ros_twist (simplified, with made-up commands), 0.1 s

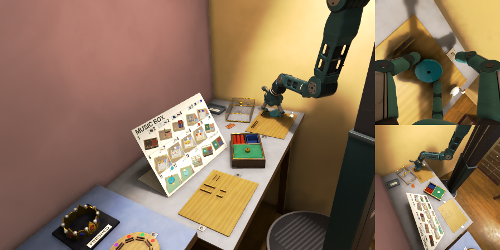R 462 -156 27, 16 -44 -88, -72 -67 20, 73, tips 0 -44 153, 39 22 153, -39 22 152. Base. Camera -433 956 734, 76 -44 -48, -54 -83 -10

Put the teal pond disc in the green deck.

twist: {linear: {x: 0.000, y: 0.000, z: 0.000}, angular: {x: 0.00, y: 0.00, z: 0.00}}
gripper: {position: 0.061}
thumb: {thumb_x: 0.000, thumb_y: 0.010, thumb_z: 0.000}
index: {index_x: -0.005, index_y: -0.010, index_z: 0.000}
middle: {middle_x: 0.016, middle_y: -0.011, middle_z: 0.000}
cmd_vel: {linear: {x: 0.000, y: 0.000}, angular: {z: 0.00}}
